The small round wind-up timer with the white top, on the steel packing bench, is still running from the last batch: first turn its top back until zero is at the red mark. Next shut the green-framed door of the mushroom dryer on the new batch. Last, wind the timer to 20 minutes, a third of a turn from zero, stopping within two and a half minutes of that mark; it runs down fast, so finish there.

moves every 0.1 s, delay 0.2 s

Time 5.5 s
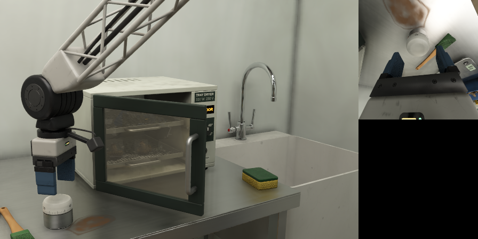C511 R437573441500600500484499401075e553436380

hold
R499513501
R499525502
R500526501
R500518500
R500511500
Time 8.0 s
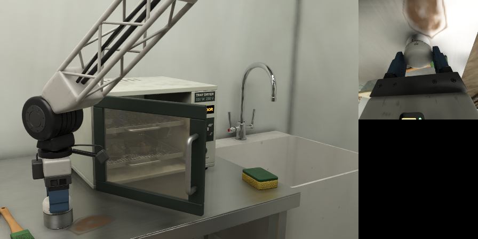C511 R437584441500600500548500412061e547440383

R500507499500451500500
R500507499500451500500
R500507499500450500500
R500507499500450500500
R500507499500451500500
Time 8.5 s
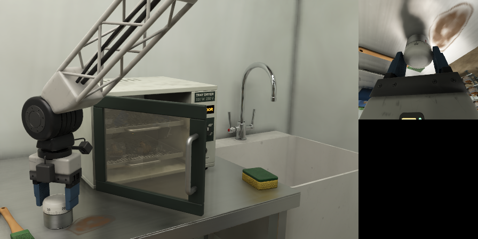C511 R437584441500600500599500484061e547440383

R500507499500451500500
R500507499500450500500
R500507499500450500500
R501507499500451500500
R501507499500451500500
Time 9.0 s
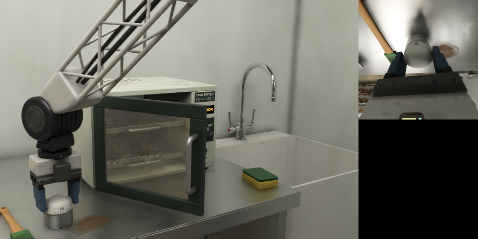C511 R437584441500600500566500575061e548440383

R501507499500450499500e494499503
R501507500500450499500
R500507500500451499500
R501507500500451500500
R500507500500451500500
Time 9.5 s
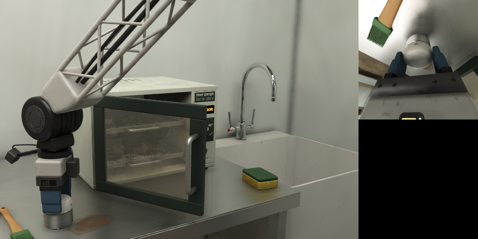C511 R437584441500600500490500600061e547439383

R501507500500451500500
R500507500500451500500
R500507500500459500500
R500507500500469500500
R500505500500482500500
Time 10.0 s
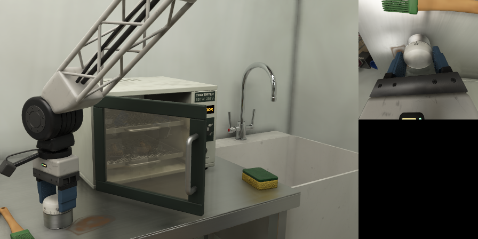C511 R437584441500600500416500554061e547439383

R500503500
R500502500
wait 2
R500504500
R500506500500499500500
R501507500500493500500
R501507500500485500500
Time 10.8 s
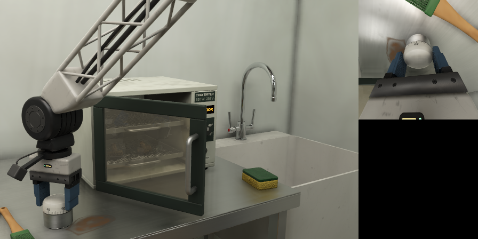C511 R437584441500600500404500527061e547439383

R501507500500476500500
R501507500500470500500
R500507500500473500500
R500506500500480500500
R500504500500489500500
